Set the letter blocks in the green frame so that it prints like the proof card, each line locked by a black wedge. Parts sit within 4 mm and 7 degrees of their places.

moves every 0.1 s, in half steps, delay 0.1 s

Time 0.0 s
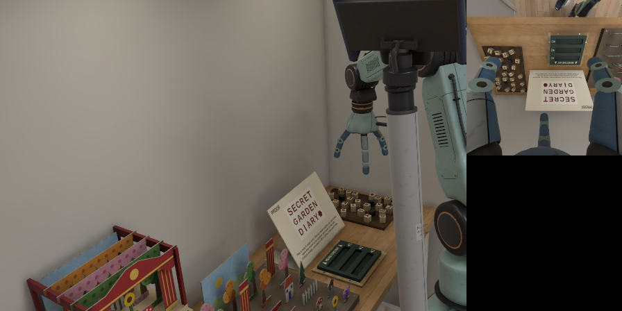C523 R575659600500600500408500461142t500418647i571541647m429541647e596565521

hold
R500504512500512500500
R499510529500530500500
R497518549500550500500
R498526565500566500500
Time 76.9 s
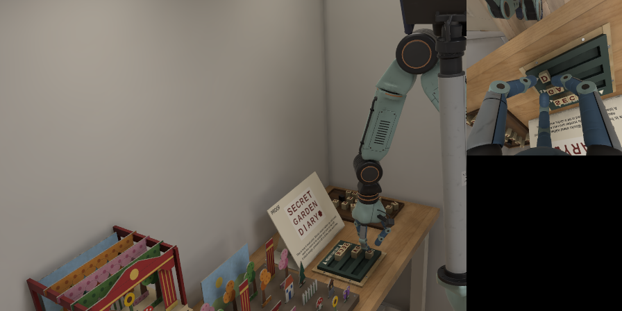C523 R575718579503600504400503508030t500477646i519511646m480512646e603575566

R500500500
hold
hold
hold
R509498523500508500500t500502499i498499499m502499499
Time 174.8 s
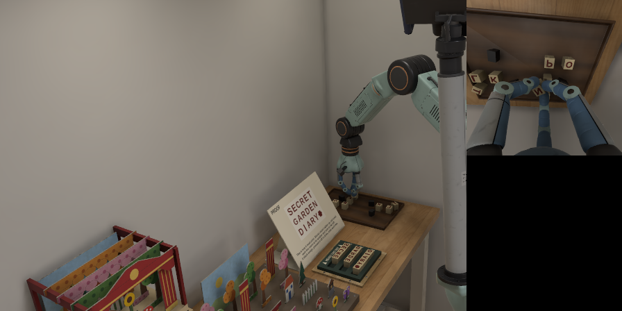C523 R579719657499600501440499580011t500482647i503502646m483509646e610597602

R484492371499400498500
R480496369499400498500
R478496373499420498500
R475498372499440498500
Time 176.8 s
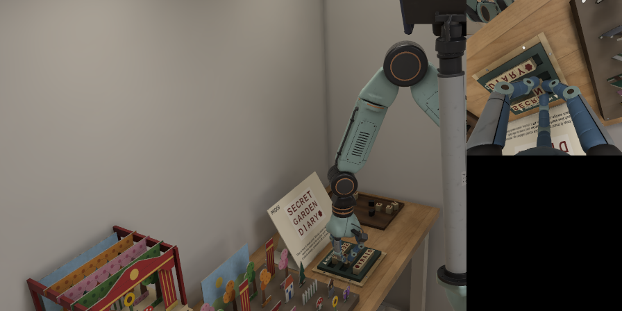C523 R552721565500600501400500509011t500482647i503502646m483509646e591580559

hold
R497510499502500499500
R497518499
R497518499
R500514500
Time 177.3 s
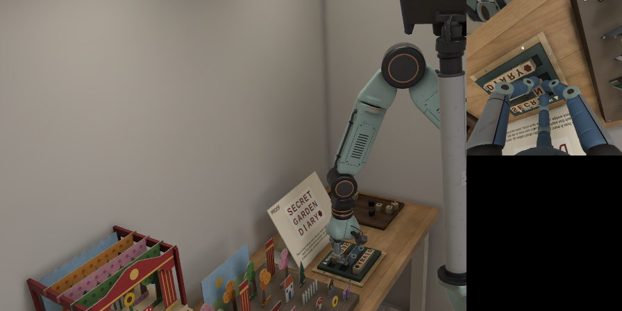C523 R552723565501600502400500509011t500482647i503502646m483509646e589582560

R500512500
R500512500
R500512500
R501510502
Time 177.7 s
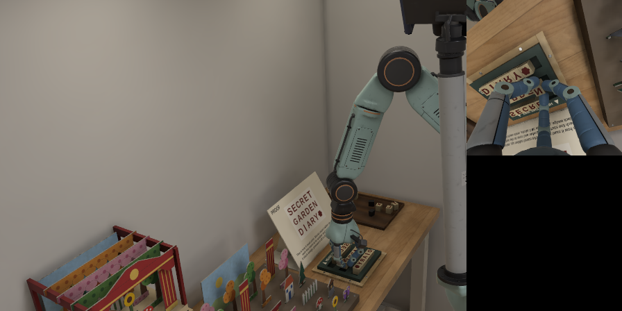C523 R552726565501600502400500509011t500482647i503502646m483509646e587584560

R502508503
R502506503
hold
R501502502
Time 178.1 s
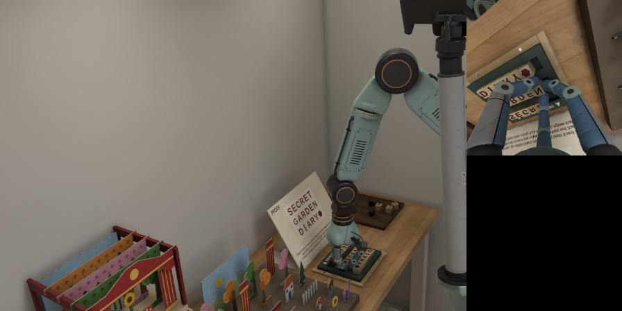C523 R553727565500600502400500509011t500482647i503502646m483509646e586585561

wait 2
Rt500503499i499499499m502497499
Rt500499500i500499500m500499500
Rt500498500i502501500m498501500
Rt500495500i504502500m496502500
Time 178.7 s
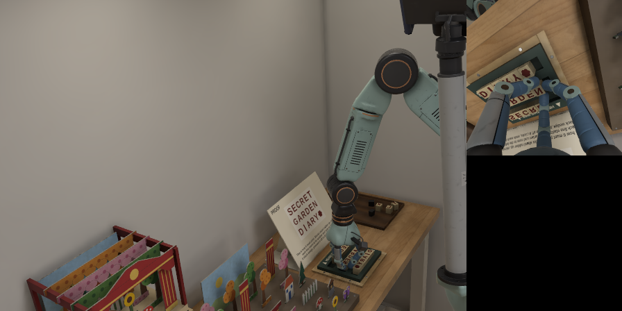C523 R553727565500600502400500509013t500482647i504502647m483510646e586585561

Rt500494500i511506500m495503500
Rt500494500i514508500m495503500
Rt500495500i511507500
Rt500495501m495502501
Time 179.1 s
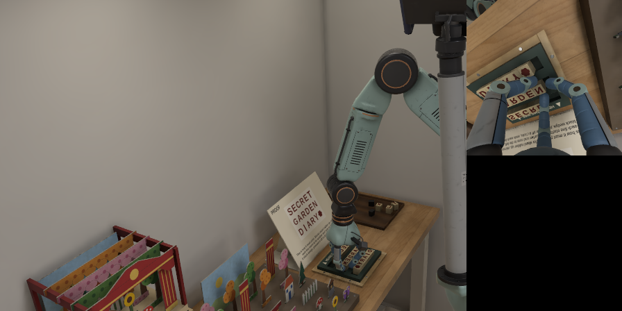C523 R552727566500600502400500509026t500478646i515508646m480512646e586585561

R500490500m495502501
R500472500t500495501
R507468512500494500500t500499500i499499499m501499500
R518478533499484498500t500505499i495497498m507496498
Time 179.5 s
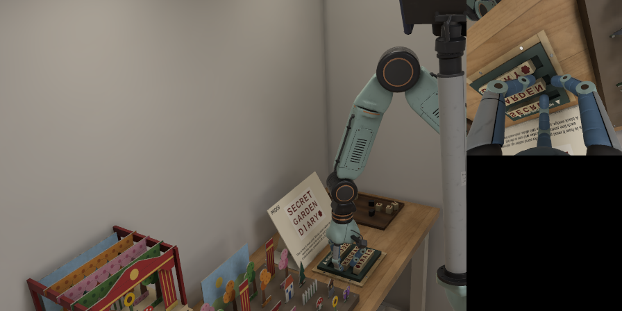C523 R553724566500600502400500508035t500473646i519511646m476514647e590582560

R531488558499470498500i495497498
R542490582500458500500t500499500i501501501m500501500
R551490598500450500500t500501500i499499500m502499500
R555490605499446498500t500501501i504502502m500500502
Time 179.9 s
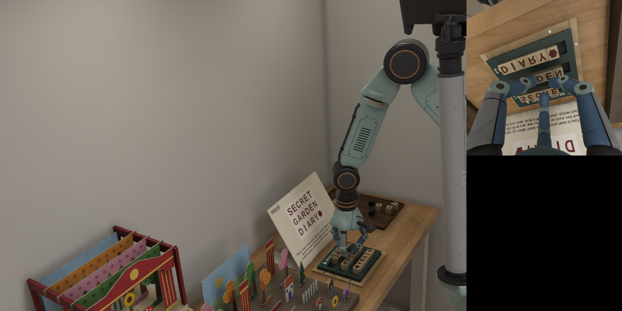C523 R560721580500600501401501484027t500476646i516509645m481511645e597579569

R557490608499444498500t500502500i499499500m502499500
R557492608500444500500t500503499i497499499m504498499
R557496608502444499500t500500501i502502500m499500500
R557498608502444499500t500499501m499500501
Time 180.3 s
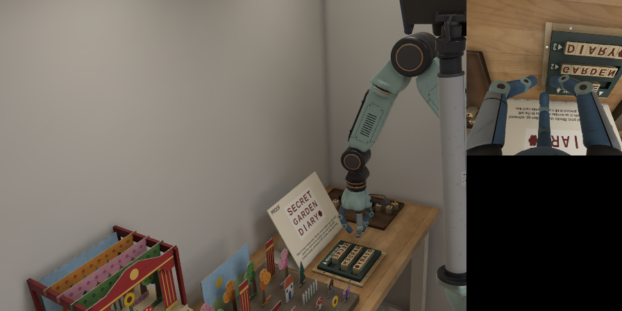C523 R573719603500600500416500445023t500479646i515509645m483510645e606580579

R557500608502444499500i504502501m498501501
R557504608502444499500
R553506606502448499500
R550506596500452500500
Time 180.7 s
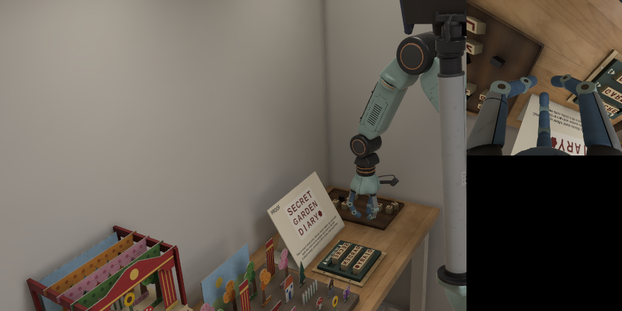C523 R585719626500600500445500416028t500478647i519511646m481511646e613583590

R541506578500460500500
R528504553502472499500
R516502530502482499500
R507500515
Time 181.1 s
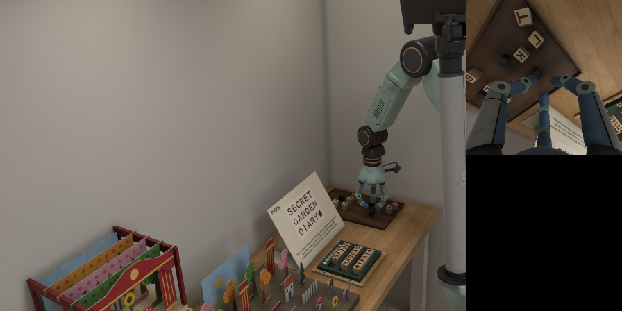C523 R593720640500600499469499405028t500478647i519511646m481511646e616587596

hold
hold
hold
hold
hold
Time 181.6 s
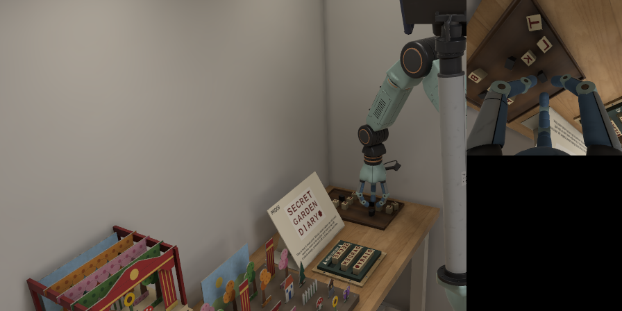C523 R594720641500600500471500404028t500478647i519511646m481511646e617587596

hold
R500516500
R499530498
R500534500
R500530500
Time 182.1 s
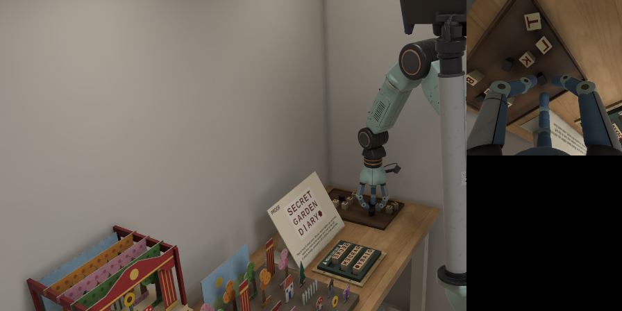C523 R593724641500600500471500404028t500478647i519511646m481511646e615590598

R500524500
R500516500
R500508500
hold
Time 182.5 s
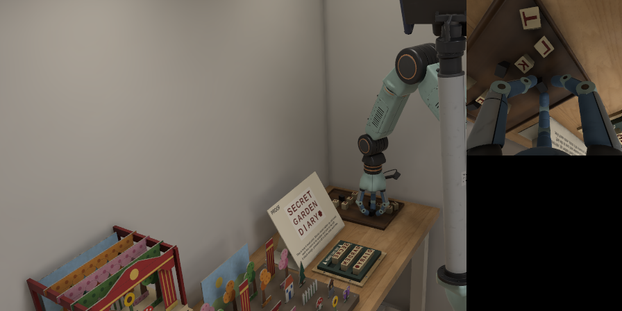C523 R594729641500600499471500404028t500478647i519511646m481511646e614592600

R500500500
Rt500505500i497498500m504498500
hold
Rt500505500i496498500m504498500
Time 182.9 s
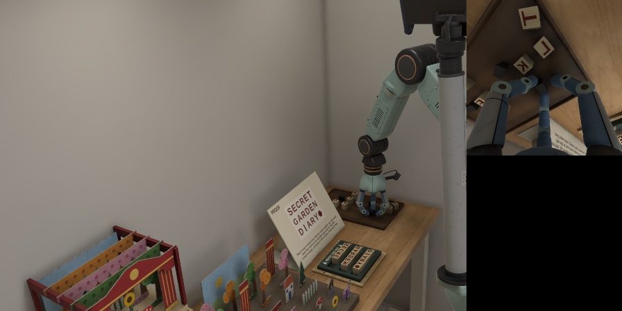C523 R594729641500600500471500404023t500481647i517510646m483510647e614592600

Rt500500499i496498501m499500500
Rt500500499i496498500
Ri496497500m499499499
Ri495497500
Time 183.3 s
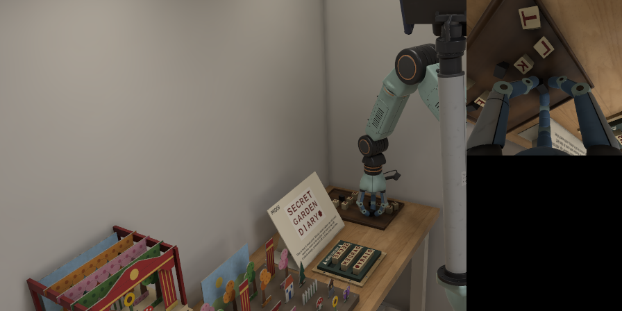C523 R594729641500600500471500404020t500481646i513507647m482511647e614592600

hold
Ri495497500
Ri495497499
Ri495497499
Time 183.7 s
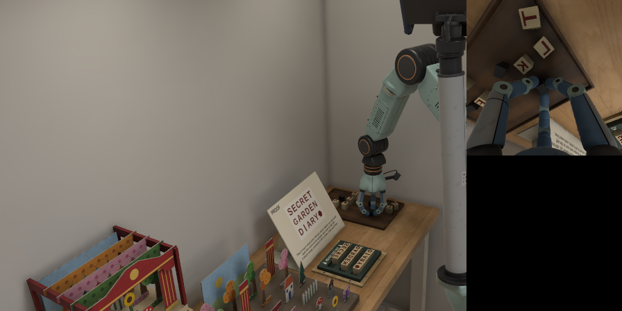C523 R594729641500600500471500404017t500481646i508504647m482510646e614592600

Rt500502499i497498498m503499499
Rt500503499i496498497m505498498
Rt500504499i497499498m505497498
Rt500503499i498499499
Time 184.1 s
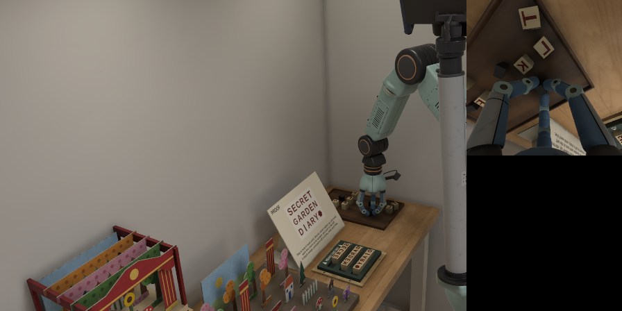C523 R594729641500600500471500404014t500482646i506503646m483510646e614592600

hold
hold
R500490500m503497499
R500478500
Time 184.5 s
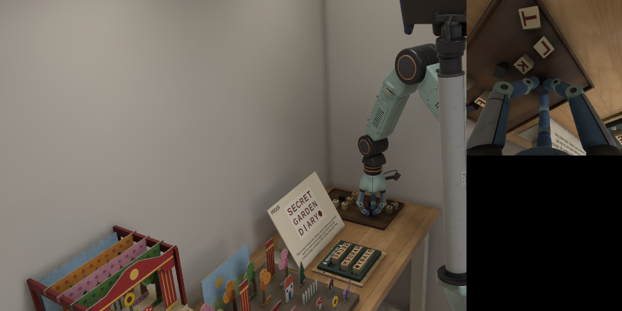C523 R594728641500600500471500404014t500482646i506503646m483510646e614592600

R500466500
R500462496500502500500
R488472477500512500500
R475486452500524500500
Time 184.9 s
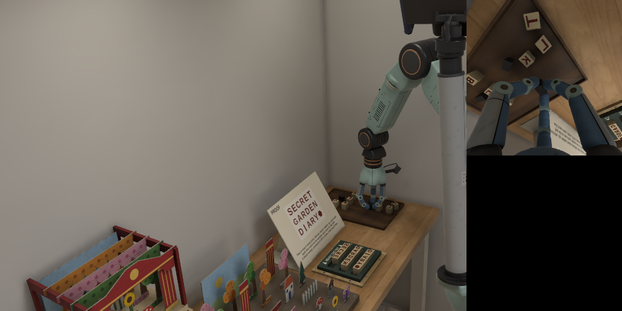C523 R593721639500600500467500406014t500482646i506503646m483510646e616587595

R460492428500538500500
R449490409500548500500
R444490394497554499500
R441492389497558499500t500503499m504496498
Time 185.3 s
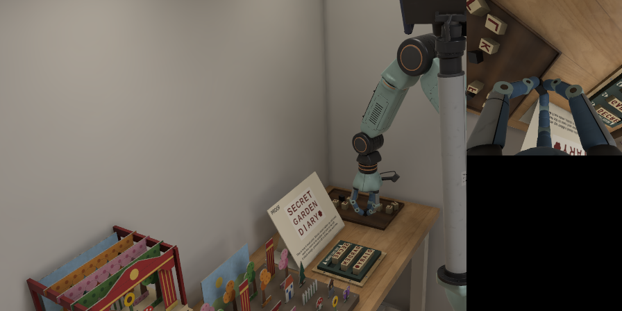C523 R582719621500600500438500422014t500482646i506503646m483510646e611582586

R441494389498558501500t500504498i497498498m505496497
R441496389498558501500
R441500389498560501500
R441504389498560501500i497499499
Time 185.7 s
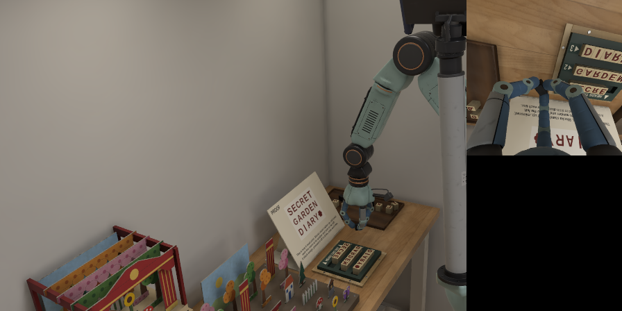C523 R569718597500600501410500455013t500482646i506503646m483509646e603579575

R441506389498558501500
R442510390497556499500
R444510398498554501500
R450510411498548501500
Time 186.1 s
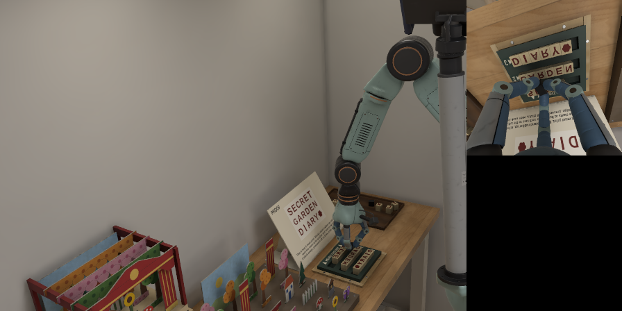C523 R557720574500600501400501496013t500482646i505503646m483510646e594579564

R463508433498534501500
R478506457498522501500
R488504477498512501500
Rt500503499i499500499m503497499
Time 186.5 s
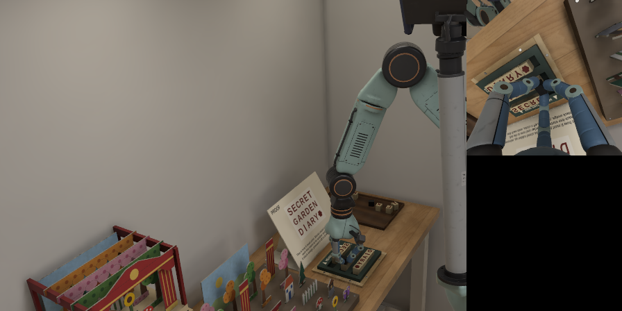C523 R551721563500600501401500515013t500482646i505503646m483510646e590581559

R497500499498502501500
hold
R500500500
hold
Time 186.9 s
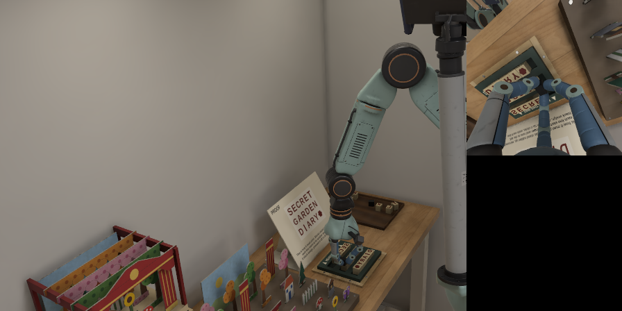C523 R551721563500600500401500516014t500482646i506503646m483510646e590581559

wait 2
R500508500500494500500
R500518500500490500500
R500520500
R500516500500498500500
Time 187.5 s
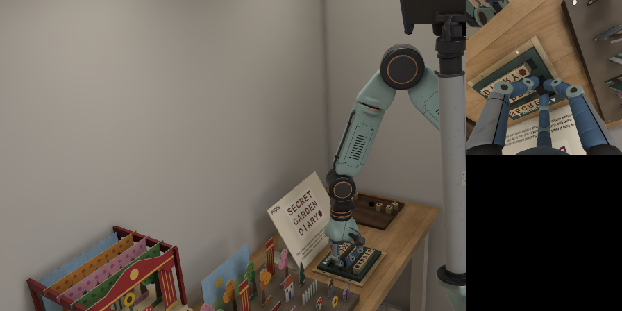C523 R551724563500600500401500511014t500482646i506503646m483510646e588583560

R500512500
R500510500
R499510498
R499510498t500502499
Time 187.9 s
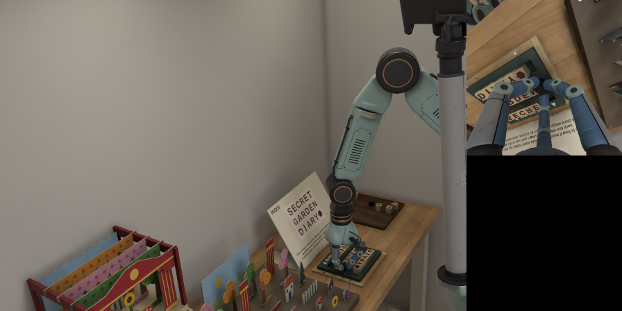C523 R551726563500600500401500511014t500482646i506503646m483510646e586584560

Rt500501500i499500500m501499500
R500502500t500499500i501501500m499501500
Rt500497500i503502500m497502500
Rt500496500i504502500m496502500
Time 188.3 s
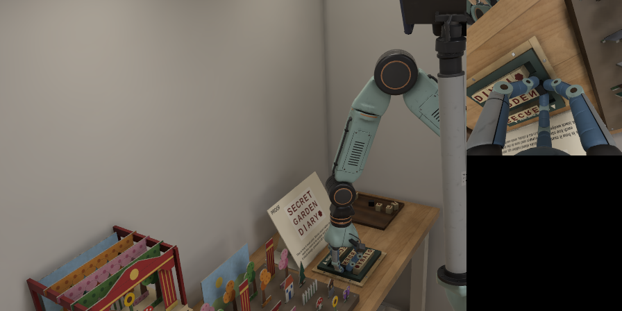C523 R551727563500600500401500511015t500481646i506504646m482510646e586585560

hold
hold
Rt500498500
R502498499m498501500
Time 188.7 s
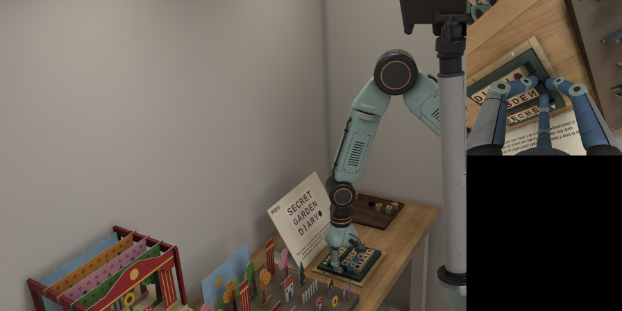C523 R551727563500600500401500511021t500479646i510506646m480511646e586585560

R502486499
R500472500t500498501m501500501
R500476500t500500501i505503500m503498500
R500488500t500502500i508505500
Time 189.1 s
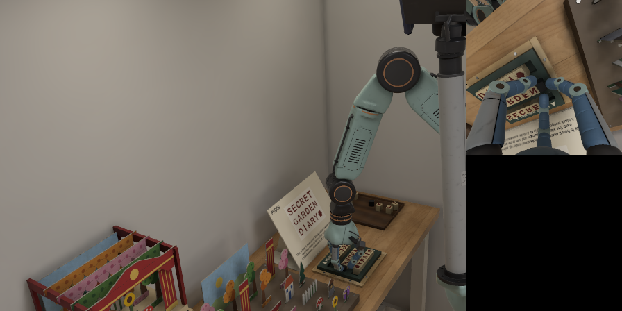C523 R551724563500600500401500511023t500477646i510506646m479512647e589582559

Rt500502500m502499500
Rt500501500i505503501
hold
hold
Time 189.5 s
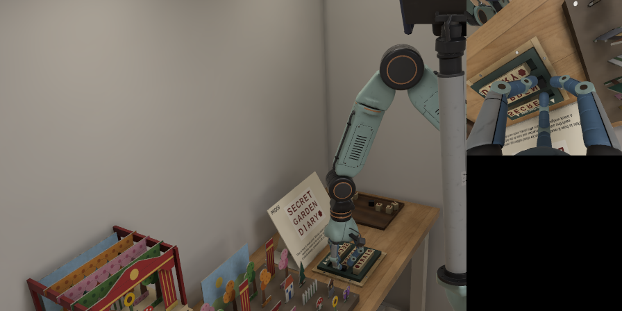C523 R551723563500600500401500511027t500479646i518510647m481511647e589582559

hold
Rt500505500i496497500m504498500
hold
Rt500505500i495497500m505498500
Rt500505500i495498500m505497500
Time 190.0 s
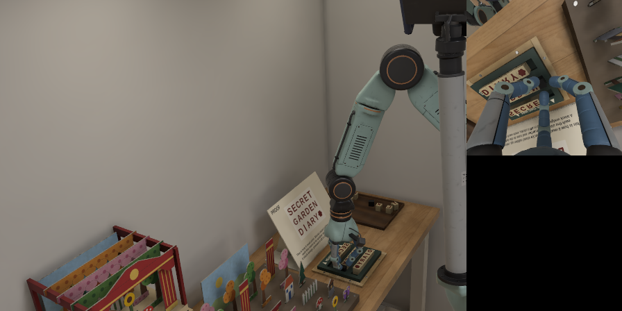C523 R551723563500600500401500511018t500484646i514508647m485509647e589582559

Rt500504500i495498500m505497500
Rt500505500i495497500m505497500
Rt500505500i495497500m505497500
Rt500505500i495497500m505497500
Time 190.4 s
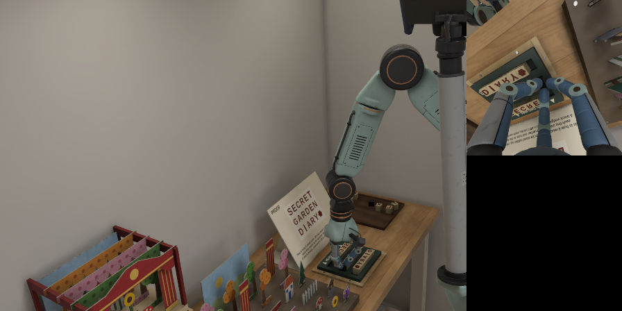C523 R551723563500600500401500511006t500489647i509505647m490506647e589582559

Rt500505500i495497499m505497499
Rt500505500m505497499
R499502503t500504498i494496497m506497497
R499506503t500504498i493496497m506496497
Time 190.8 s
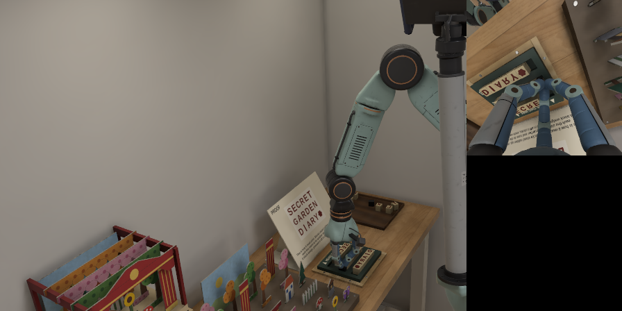C523 R551723563500600500401500511000t500493647i507504648m493504647e589582559

R499512503t500504498m506496497
R499514503m506496497
R500512500
R500518500t500512493i483490489m516491490
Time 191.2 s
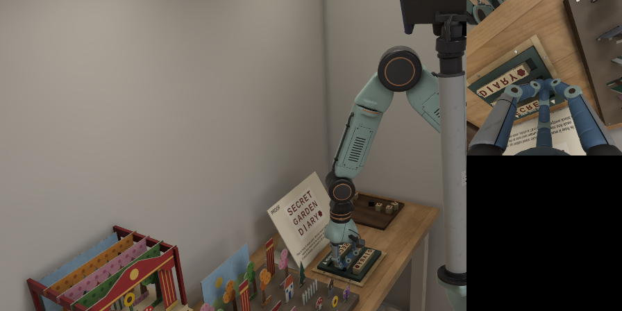C523 R551724563500600500401500511000t500493647i506504648m494504647e588583560

R500520500t500520487i474485479m525486480
Rt500524484i470483473m529483475
Rt500523485i471483474
hold
Rm528483477
R501508497t500520487i474484477m525485479
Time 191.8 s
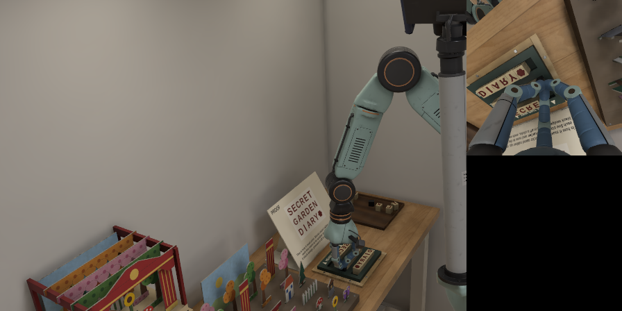C523 R551725564500600500401500511000t500494646i505503647m495503646e587583560

R501496497t500510494i485491489m515491490
R501490497t500492500i505502498m495502499
Rt500487500i513508499m487507500
Rt500486501i512508500
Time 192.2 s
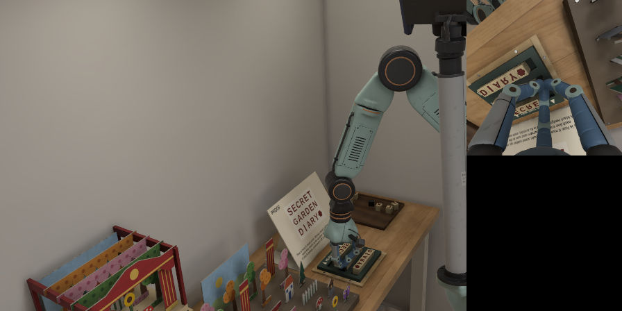C523 R551724563500600500401500511006t500488646i509505645m491505645e588582559

hold
hold
hold
R500504500i501500500
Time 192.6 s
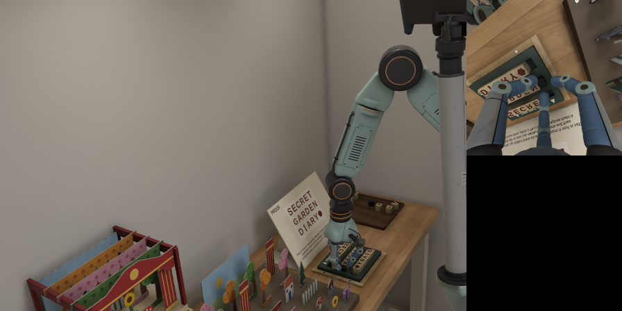C523 R551724563500600500401500511026t500478647i518511646m482510646e588582559

R499516498
R498520497
R496514498
R497508499
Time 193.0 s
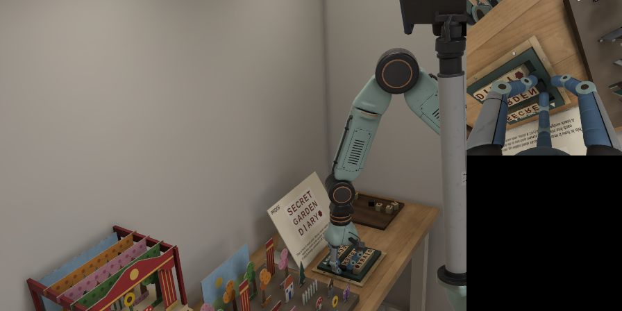C523 R550727563500600500401500511027t500478647i519511646m482510646e586585560

hold
hold
Rt500506499i496498500m504498500
hold
Rt500501500i496498500
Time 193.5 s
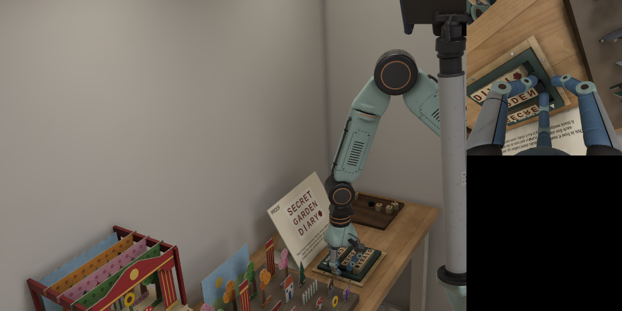C523 R550727563500600500401500511024t500480647i517510647m483509646e586585560

R500500500i496497500m499500500
R500500500i496497500
Ri496497500
Ri495498500
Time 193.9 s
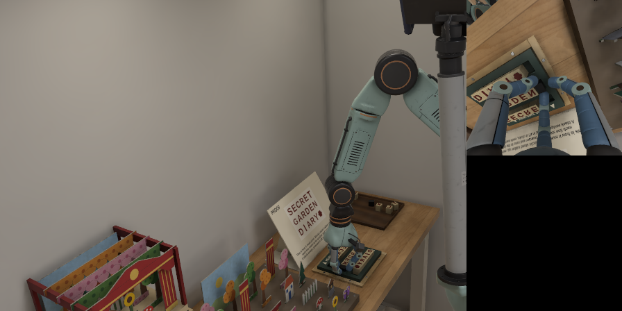C523 R550727563500600500401500511020t500479647i512507647m483510647e586585560

Ri495498500
Ri495498500
Ri495497500
Rt500502499i499499499m501500499
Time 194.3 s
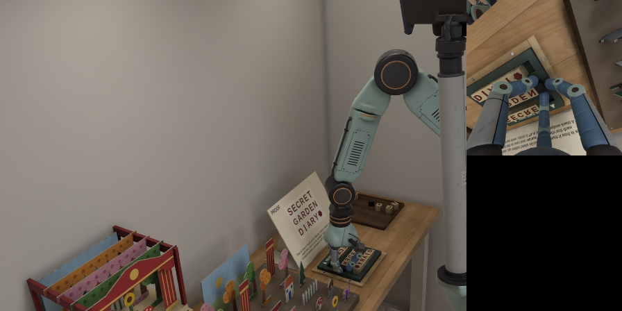C523 R550727563500600500401500511017t500479647i507505647m483510647e586585560

Rt500505498i497498497m505498498
hold
R500496500m504497499
R500494500
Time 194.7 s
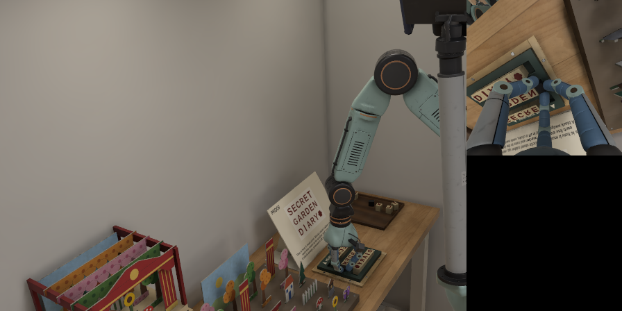C523 R550727563500600500401500511014t500481647i505503645m484510646e586585560

R500492500
R500490500
R500490500
R500492500i499499500
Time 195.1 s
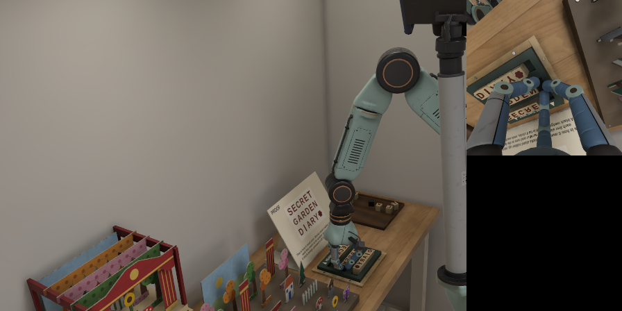C523 R550725563500600500401500511008t500484645i504502644m486508646e587584560

Rt500501500
hold
Rt500501500i499499500
Rt500502501i500500502m502499501
Rt500502501
Rt500503501m502499501
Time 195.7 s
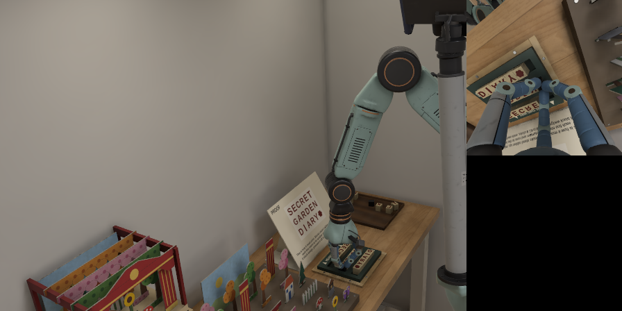C523 R550725563500600500401500511005t500486646i504502646m488507646e588583559

Rt500504501m503498501
Rt500505500m504498500
Rt500505500m505498500
R500498500t500492500i513507500m494504500
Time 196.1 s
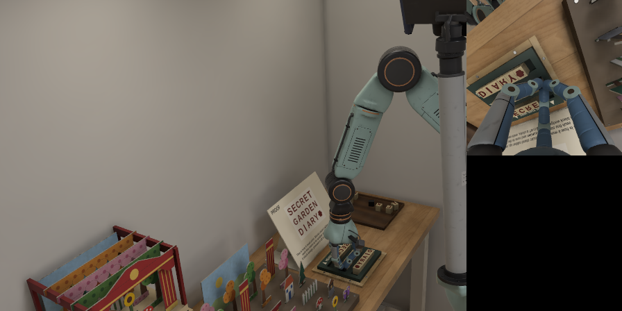C523 R550724563500600500401500511001t500490647i504503647m491505647e588583559

R500488500t500488499i515508499m490506499
R504482510500498500500
R514484531500496500500
R527490559500494500500
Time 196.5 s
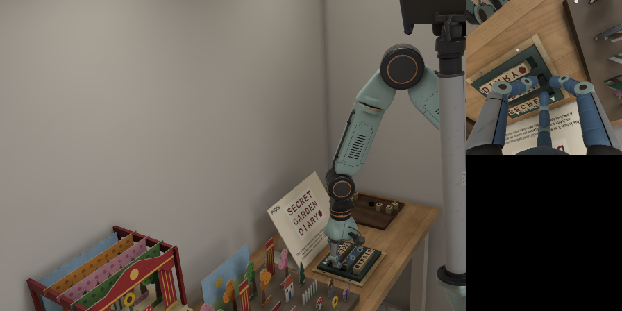C523 R552722566500600500400500509026t500478646i518510646m482511646e590581560

R541492585500492500500
R549492602500490500500
R553492613502488499500
R555492616502488499500
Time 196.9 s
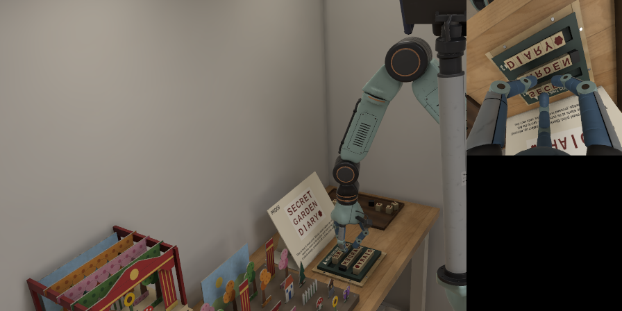C523 R562720586500600499400500502028t500478646i519511646m481511646e598580571

R556492618502488499500
R556494618502488499500
R557496620502488499500
R557500620502486499500
